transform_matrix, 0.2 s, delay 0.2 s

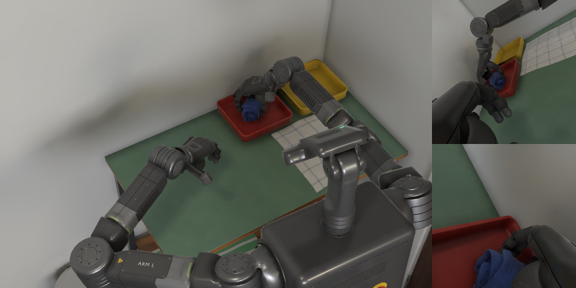R 697 -175 29, 0 0 -100, 77 64 0, 53, tips 15 13 125, 24 80 125, 6 80 125, -10 41 65, -22 39 59. L 480 80 132, 13 -23 -97, -47 84 -26, 34, tips 15 -22 125, 24 -71 125, 7 -72 125, -10 -40 66, -22 -39 59. Base. Camera -581 574 1588, 58 -29 -76, -45 -89 -1
right matrix: -0.640 0.769 0.001 0.697 0.769 0.640 0.002 -0.175 0.001 0.002 -1.000 0.029; gripper: 0.053; thumb: 0.015 0.013 0.125; index: 0.024 0.080 0.125; middle: 0.006 0.080 0.125; ring: -0.010 0.041 0.065; little: -0.022 0.039 0.059
left matrix: -0.874 -0.468 0.131 0.480 -0.486 0.844 -0.225 0.080 -0.005 -0.261 -0.965 0.132; gripper: 0.034; thumb: 0.015 -0.022 0.125; index: 0.024 -0.071 0.125; middle: 0.007 -0.072 0.125; ring: -0.010 -0.040 0.066; little: -0.022 -0.039 0.059
base: 0.000 0.000 0.000

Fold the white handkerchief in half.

right matrix: -0.633 0.774 0.005 0.696 0.774 0.633 0.001 -0.175 -0.003 0.005 -1.000 0.046; middle: 0.006 0.081 0.125; little: -0.021 0.039 0.060
left matrix: -0.867 -0.480 0.130 0.479 -0.497 0.839 -0.219 0.078 -0.004 -0.255 -0.967 0.132; index: 0.024 -0.071 0.126; little: -0.021 -0.040 0.058
